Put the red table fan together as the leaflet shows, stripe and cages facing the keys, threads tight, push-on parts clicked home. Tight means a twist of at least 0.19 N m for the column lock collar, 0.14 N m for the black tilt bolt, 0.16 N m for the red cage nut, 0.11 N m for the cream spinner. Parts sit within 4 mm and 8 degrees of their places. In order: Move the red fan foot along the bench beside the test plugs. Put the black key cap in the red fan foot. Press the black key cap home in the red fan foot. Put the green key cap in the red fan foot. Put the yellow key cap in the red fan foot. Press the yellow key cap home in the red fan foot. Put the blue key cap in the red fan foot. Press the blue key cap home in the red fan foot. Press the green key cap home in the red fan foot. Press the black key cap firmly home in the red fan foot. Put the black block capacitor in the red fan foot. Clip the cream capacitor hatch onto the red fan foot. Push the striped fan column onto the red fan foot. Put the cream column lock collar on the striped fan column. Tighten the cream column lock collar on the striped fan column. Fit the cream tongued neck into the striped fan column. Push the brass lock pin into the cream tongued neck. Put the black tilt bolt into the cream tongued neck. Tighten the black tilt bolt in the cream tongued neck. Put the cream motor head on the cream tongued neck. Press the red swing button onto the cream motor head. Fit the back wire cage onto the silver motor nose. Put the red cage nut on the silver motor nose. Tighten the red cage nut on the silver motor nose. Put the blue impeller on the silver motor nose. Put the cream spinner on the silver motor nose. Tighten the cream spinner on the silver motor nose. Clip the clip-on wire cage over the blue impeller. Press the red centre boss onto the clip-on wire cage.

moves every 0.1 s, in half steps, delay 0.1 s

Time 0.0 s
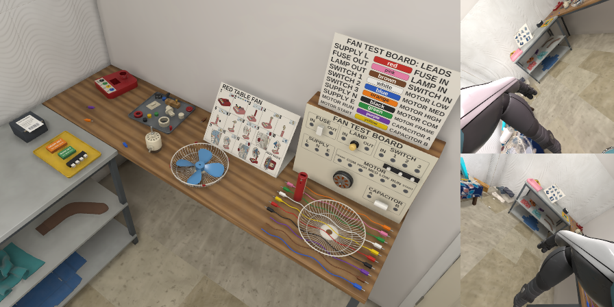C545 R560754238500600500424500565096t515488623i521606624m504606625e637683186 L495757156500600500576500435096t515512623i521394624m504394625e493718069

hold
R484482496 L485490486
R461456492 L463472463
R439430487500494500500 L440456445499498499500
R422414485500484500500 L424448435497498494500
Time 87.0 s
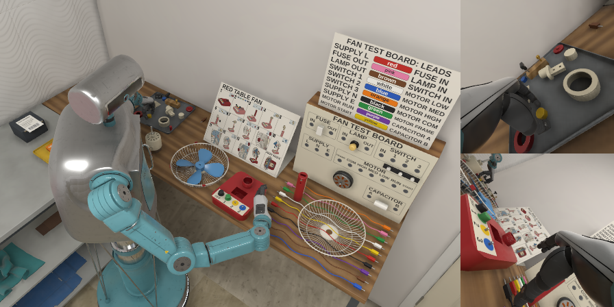C545 R541799475530570564489435576096t515488623i521606624m504606625e466775403 L402817630500600500457500410020t515478625i515428625m507457574e356773546

hold
Lt500494500i499505500
hold
Lt500494500i500505500
Lt500494500i500506500
Lt500495500i500506500
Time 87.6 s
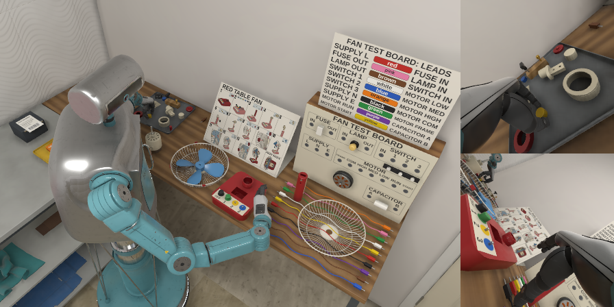C545 R541799475530570564489435576096t515488623i521606624m504606625e466775403 L402817630500600500457500410011t515472625i515433626m507457574e356773546

Lt500495500i501506500
Lt501497499i501504499
Lt501492497i502508497m500500498
Lt501488496i502512496m500500497
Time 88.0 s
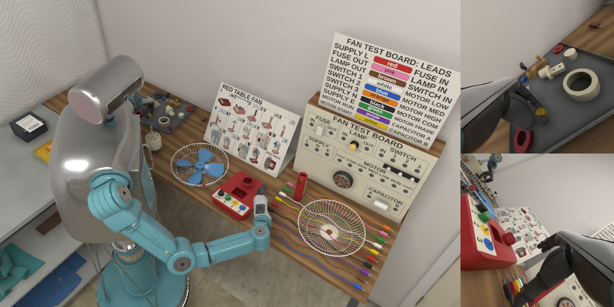C545 R541799475530570564489435576096t515488623i521606624m504606625e466775403 L402817630500600500457500410008t515470625i516437626m507457574e356773546

Lt501487496m500500497
Lm500500497
Lt500492498i500508498m500500497
Lt500495499i500505499m500500497
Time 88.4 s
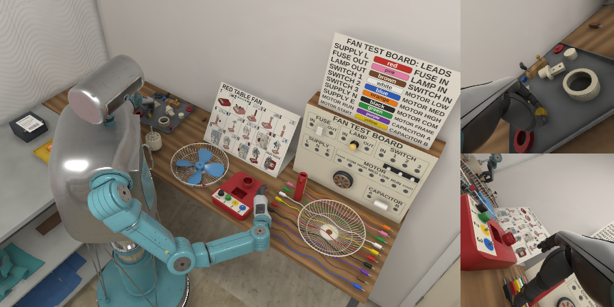C545 R541799475530570564489435576096t515488623i521606624m504606625e466775403 L402817630500600500457500410006t515468624i516437625m507456569e356773546

Lm500500497
Lm500500497
R508500494 L500482500m500499498
R525500482 L500452500
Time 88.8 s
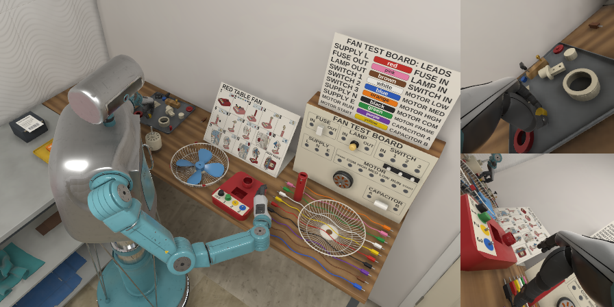C545 R541799475530570564489435576096t515488623i521606624m504606625e466775403 L402815630500600500457500410007t515469624i515437626m507456566e355773546

R531500475 L518436489496504504500
R530500476 L547442473488510513500
R522500482 L569454457482516519500t501494498i501506498
R514500491 L578466447481518518500t501493498i501508498
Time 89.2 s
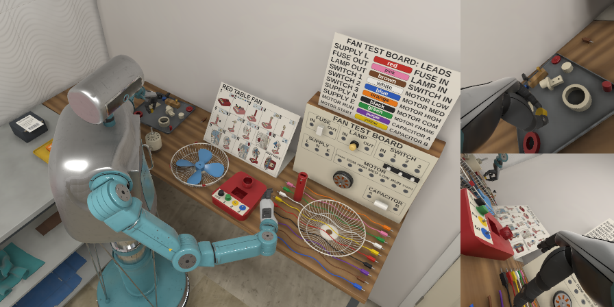C545 R547799470530570565489435575096t515488623i521606624m504606625e471770404 L411803625492599493451490413008t515469624i515437626m507455565e355769555

R507500495 L582474440481518515500t501491498i501509498m500500499
L584478436481518515500t500490497i501510497m500500498
L586480430482518513500t501489497i502511497
L589482424482518511500t501488496i502512496
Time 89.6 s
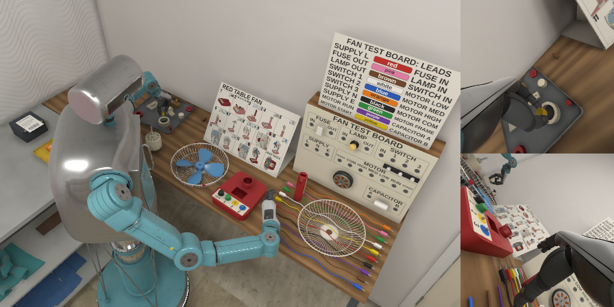C545 R548799470530570564489435576096t515488623i521606624m504606625e472770404 L428798610479596482442473423007t515469624i515437626m507455564e363768568

L591482418483518509500e557486566
L591484415486518506500t501488497m500500499e549456583
L587488411486516503500e549438589
L585490407485516502500e566444579
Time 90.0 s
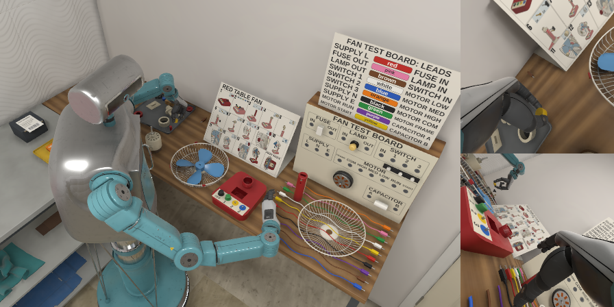C545 R548799470530570564489435576096t515488623i521606624m504606625e472770404 L447795592471593476435462434007t515469624i515438625m507455563e375761585

L584490406487516499500e581456563
L582492404489516498500
L581492400490516496500
L579492399491514492500e602516499
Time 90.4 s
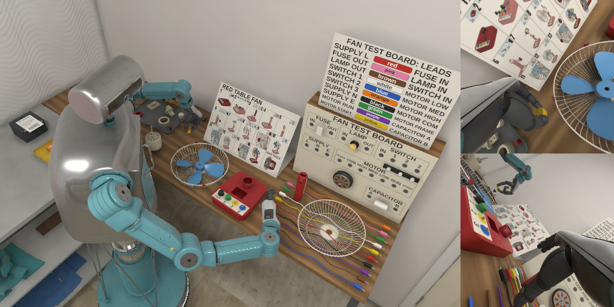C545 R548799470530570564489436576096t515488623i521606624m504606625e472770404 L464793571467590474428457445007t515469624i515438625m507455563e395756594

L579494396493514490500e600524483
L576496396494516492500e602528472
L573498394495516490500e599534458
L572498392498514487500e594526454
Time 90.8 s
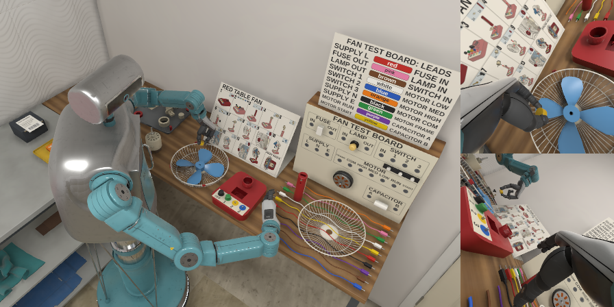C545 R548799470530570564489435576096t515488623i521606624m504606625e472770404 L480792549469591474420460455007t515469624i515438625m507455563e417761588

L569500389501514484500e591520448
L565500391504516484500
L562502388504516484500
L559506389505516483500
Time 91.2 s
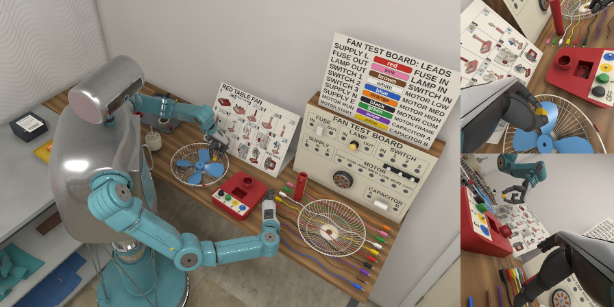C545 R548799470530570564489435576096t515488623i521606624m504606625e472770404 L494793526475595480412469464007t515469624i515438625m507455563e436766575

L555510390509514481500
L551510392510514480500
L544512399510514480500
L536516411511514483500
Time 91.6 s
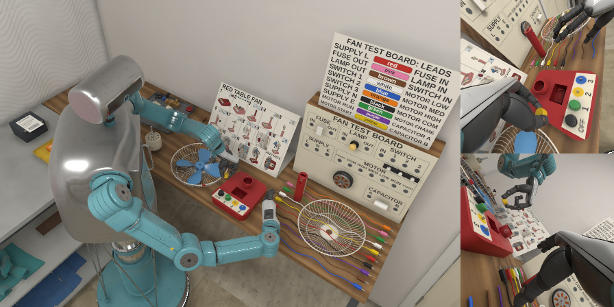C545 R548799470530570564489435576096t515488623i521606624m504606625e472770404 L506795503487599490405484472007t515469624i515438625m507455563e448768558

L529518424511512483500e527498446
L525520434511510483500
L519524447509508487500
L511528461505506491500
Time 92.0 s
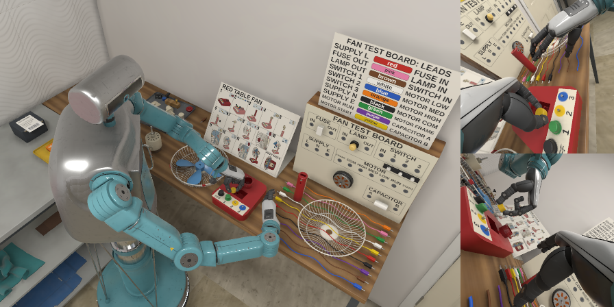C545 R548799470530570564489435576096t515488623i521606624m504606625e472770404 L512800489497600499402497479007t515469624i515438625m507455563e453768546

L506524476503504494500t501490497i501509497
R500500500 L504516487t501493498i501506498
L503508494t501495499i501505499m500500501
Lm500500502
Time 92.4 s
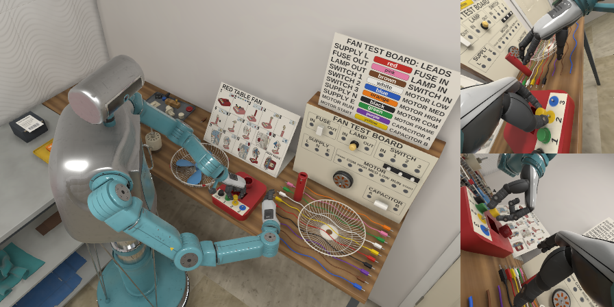C545 R548799470530570564489435576096t515488623i521606624m504606625e472770404 L513803485500600500402500481007t516469624i515437625m507455563e453769543

L500500500t500495499
Lm500500502
L500500500
hold
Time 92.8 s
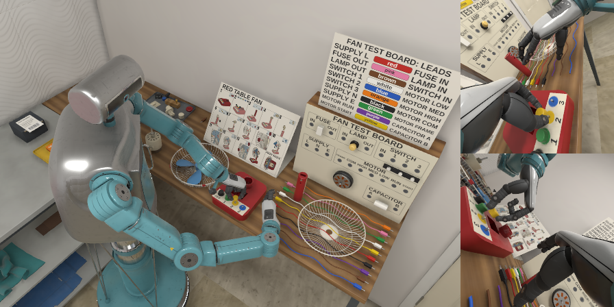C545 R548799469530570564489435576096t515488623i521606624m504606625e472770404 L513803485500600500402500481008t516469625i516437626m507456565e453769543

hold
L500514497507500498500
L498526496510500498500
L500526497507500498500
L500520497
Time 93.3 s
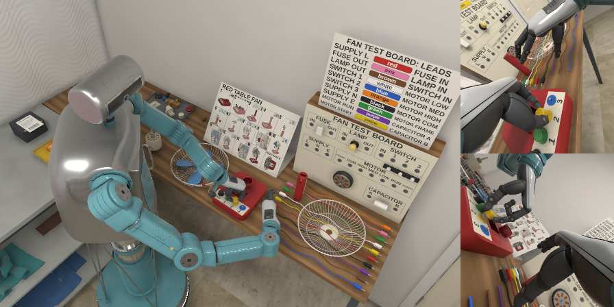C545 R548799469530570564489435576096t515488623i521606624m504606625e472770404 L513807485500600504402501481008t516469625i516437626m507456565e453770542

L500512500
hold
hold
hold
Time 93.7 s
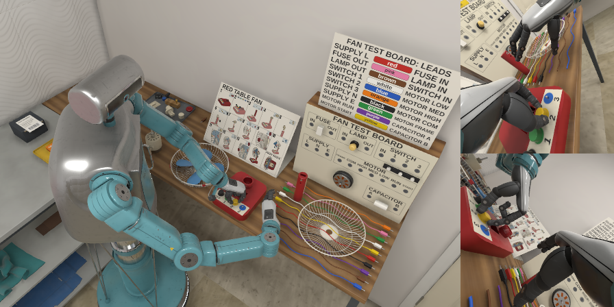C545 R548799469530570564489435576096t515488623i521606624m504606625e472770404 L513809485501600505402502481008t516469625i516437626m507456565e452770542

Lt500497499i500503499
Lt499500500i500501500
Lt500501500i500499500
Lt500502500i500498500
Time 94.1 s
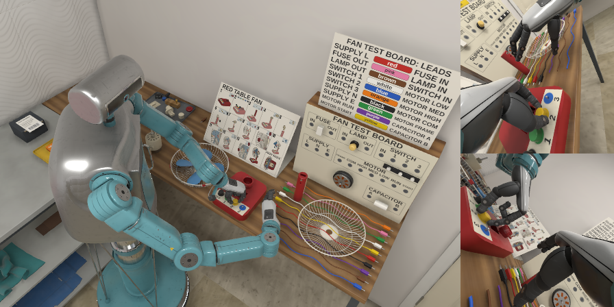C545 R548799469530570564489435576096t515488623i521606624m504606625e472770404 L513809485501600505402502481009t515470625i515436626m507456565e452770542

Lt500502500i500498500
Lt500503500i500497500
Lt500506500i500494500m500501503
Lm500502504
Li500497500m499500506
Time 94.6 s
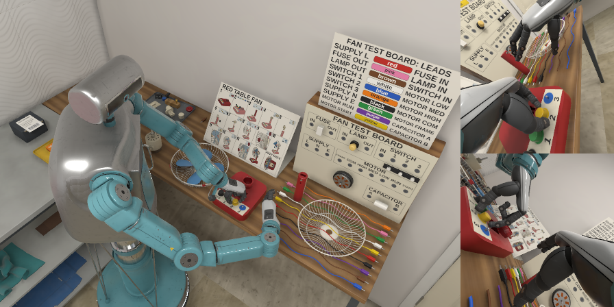C545 R548799469530570564489435576096t515488623i521606624m504606625e472770404 L513809485501600505402502481018t515476625i515430626m507457568e452770542

Lm499500505
Lm500499504
hold
hold
hold
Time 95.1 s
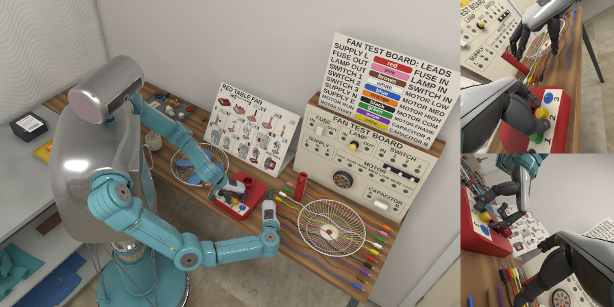C545 R548799469530570564489435576096t515488623i521606624m504606625e472770404 L513809485501600505402502481019t515477625i515429626m507456573e452770542

L503482500501500499500
L509466502501500496500
L517472505501500487500
L524490509503500481500e505492510
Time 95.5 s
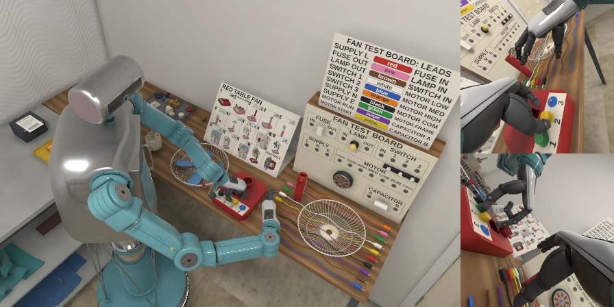C545 R548799469530570564489435576096t515488623i521606624m504606625e472770404 L515804486505600505402506481019t515477625i515429626m507456574e453769542

L521502506505500483500
L516508504502500489500
L506514503
L500516503
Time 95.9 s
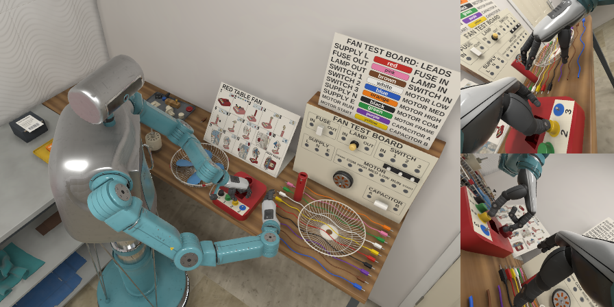C545 R548799469530570564489435576096t515488623i521606624m504606625e472770404 L519804486514599507403515481020t515478625i515429626m507456574e453769543

L500518503
hold
hold
L502484504t501499500i500502500
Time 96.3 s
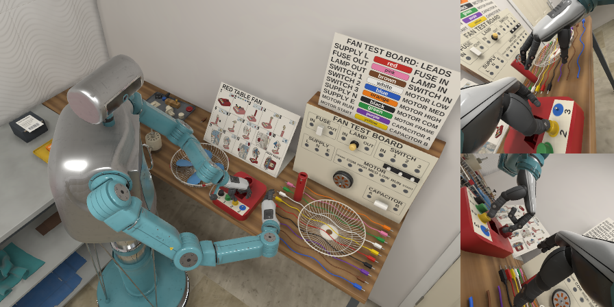C545 R548799469530570564489435576096t515488623i521606624m504606625e472770404 L519805486514599507403515481019t515477624i515429626m507456574e453769543

L499454510i500501500
L491436527t500499500
L478444553500498500500e499486551
L467454584497494503500e483488574
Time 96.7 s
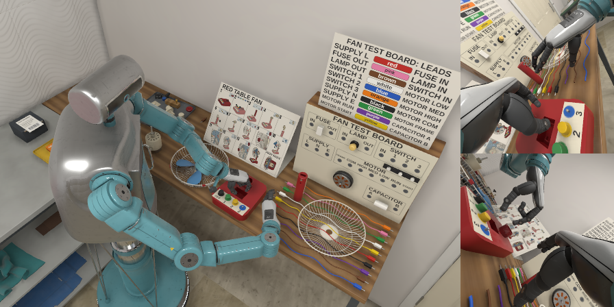C545 R548799469530570564489435576096t515488623i521606624m504606625e472770404 L517794492514599507403515480018t515476624i516430626m507456574e454766549

L459466606493490510500e467492589
L454474618488482516500e456494590
L451480621484474521500e448492583
L450484620483470522500e444490579
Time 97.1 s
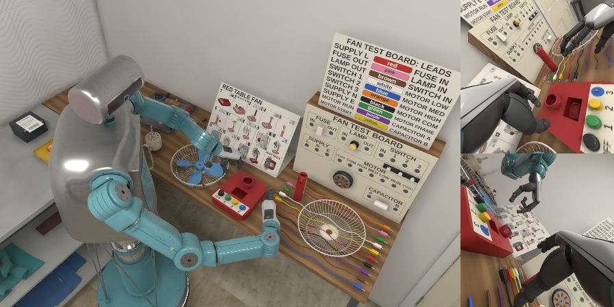C545 R548799469530570564489435576096t515488623i521606624m504606625e472770404 L507788516504600499406504467018t515476624i516430626m507456574e445765567

L447488620484470521500e438486576
L444492620487468520500e432482574
L443494619490468520500e429474568
L441496617491468519500e425468567
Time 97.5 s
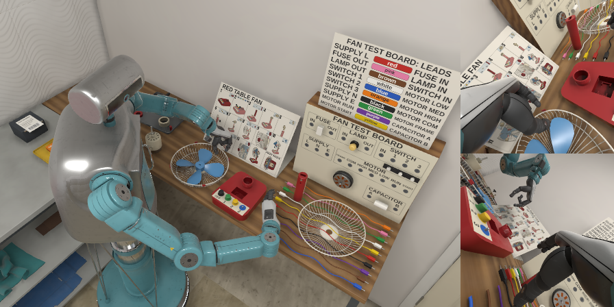C545 R548799469530570564489435576096t515488623i521606624m504606625e472770404 L495785541492599488416486447018t515476624i516430626m507456574e430761583

L440496616494468516500
L438498617496468513500
L437500616498468511500
L434502613500466508500
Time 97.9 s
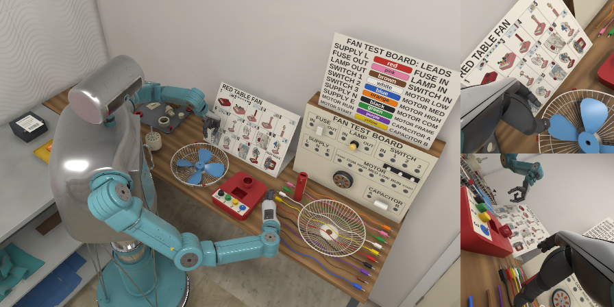C545 R548799470530570564489435576096t515488623i521606624m504606625e472770404 L481785566486597481433476430018t515476624i516430626m507456574e411751597

L437502607500468506500
L454500577501478501500
L472500545501488501500e465426520
L480502531501492501500e481428515
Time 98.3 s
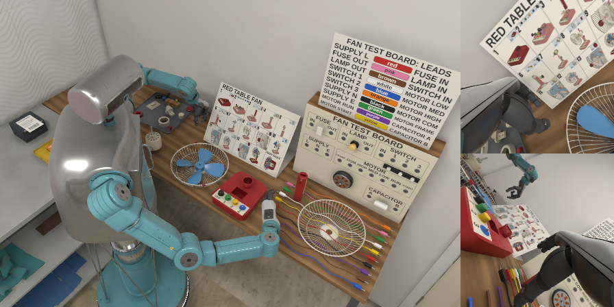C545 R548799470530570564489435576096t515488623i521606624m504606625e472770404 L471785583487597479446475419018t515476624i516430626m507456574e397733604

L480502531503492500500e483436509
L483502528503492500500e476480502
L483500528501492501500
L481502529500492500500
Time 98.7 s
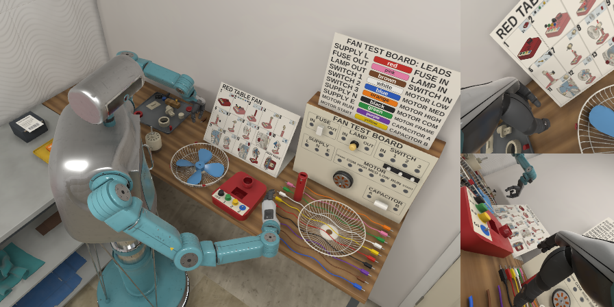C545 R548799469530570564489435576096t515488623i521606624m504606625e472770404 L467785589488597479451476416018t515476624i516430626m507456574e392728605

L471504547503486497500
L448506577506478497500
L429510601508472494500
L422512608509468490500
